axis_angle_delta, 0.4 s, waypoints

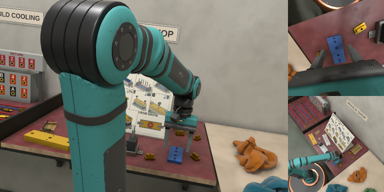R 455 4 51, 0 0 -100, -28 96 0, 70. Base. Camera -396 -253 444, 87 42 -24, 46 -88 11

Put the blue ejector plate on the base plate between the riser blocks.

position: -0.1 0.0 -3.6; rotation: -1.00 -0.04 -0.01 0.1
